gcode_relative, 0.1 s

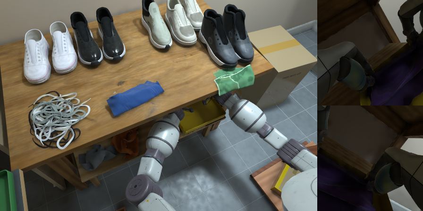R 1034 -275 403, 49 0 -87, 87 -1 49, 0, tips 20 50 154, 31 65 156, 6 64 154. L 1035 -89 406, 47 -15 -87, -83 26 -49, 0, tips 21 -50 152, 29 -67 155, 6 -64 153. Base. Camera 342 345 1495, 50 -25 -83, -43 -90 1

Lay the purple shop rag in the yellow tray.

T1 G91 G1 X1.4 Y0.1 Z1.0
T1 M100 (thumb) -1.0 -10.0 2.0
T1 M100 (index) 1.0 10.0 2.0
T1 M100 (middle) 0.0 6.0 0.0
T2 G91 G1 X0.8 Y-0.6 Z1.0
T2 M100 (thumb) -1.0 8.0 2.0
T2 M100 (index) 0.0 -7.0 2.0
T2 M100 (middle) -1.0 -5.0 1.0
